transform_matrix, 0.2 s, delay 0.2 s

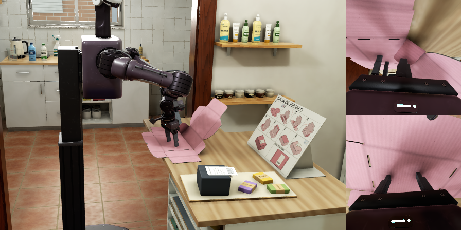R 389 -60 891, 20 6 -98, -27 96 0, 69. L 455 64 950, 20 -65 -74, 98 9 18, 0. Base. Camera -73 -1846 1583, 24 93 -29, 97 -24 4
right matrix: -0.943 -0.269 0.195 0.389 -0.263 0.963 0.055 -0.060 -0.203 0.001 -0.979 0.891; gripper: 0.069
left matrix: 0.054 0.979 0.197 0.455 0.756 0.089 -0.649 0.064 -0.652 0.184 -0.735 0.950; gripper: 0.000
base: 0.000 0.000 0.000

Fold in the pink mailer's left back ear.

right matrix: -0.942 -0.269 0.199 0.391 -0.263 0.963 0.057 -0.061 -0.207 0.002 -0.978 0.882
left matrix: 0.048 0.982 0.184 0.447 0.762 0.083 -0.642 0.069 -0.645 0.171 -0.744 0.977
